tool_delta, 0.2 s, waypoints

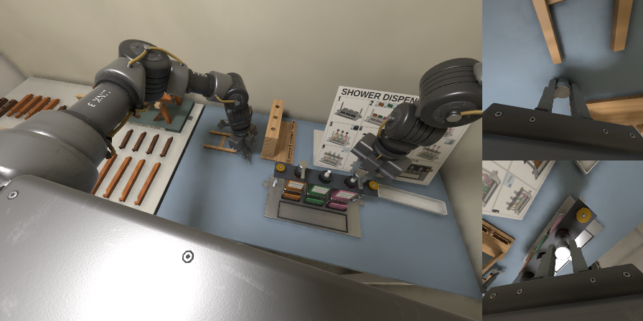R 336 494 259, 0 100 0, 63 0 -78, 25. L 23 658 440, 16 98 -13, 64 0 77, 25. Base. Camera 677, 0 85 53, 100 0 0

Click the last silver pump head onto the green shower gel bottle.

R500501514500500500476 L500500500500500500475 B500500500
